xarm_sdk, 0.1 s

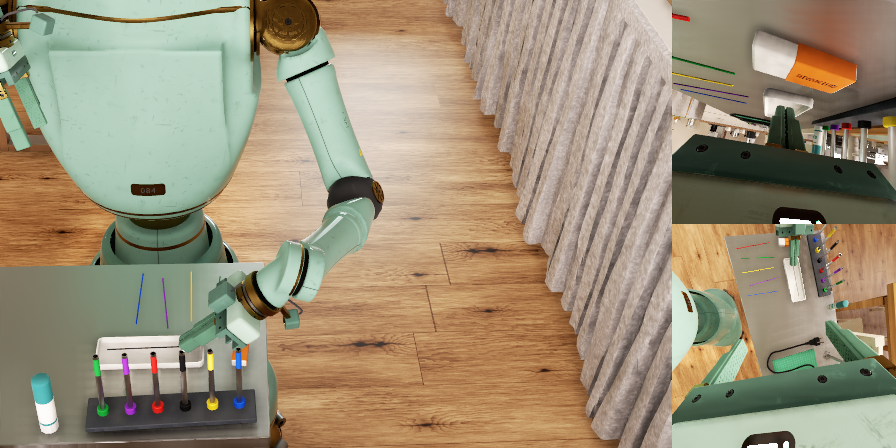R 366 -134 306, 29 33 -90, 95 0 30, 110. L 517 83 27, 0 -77 -64, 100 0 0, 1. Camera 1615 172 1098, -79 9 -61, 8 100 4
right.set_servo_cartesian([365.6, -134.4, 306.1, 161.4, -18.1, 95.9])
right.set_gripper_position(850)
left.set_servo_cartesian([517.1, 82.9, 27.0, -179.8, 50.2, 90.3])
left.set_gripper_position(8)

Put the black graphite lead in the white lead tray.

right.set_servo_cartesian([365.6, -134.4, 306.1, 161.3, -18.1, 95.9])
left.set_servo_cartesian([516.7, 82.5, 22.0, -179.9, 50.1, 90.3])
left.set_gripper_position(25)
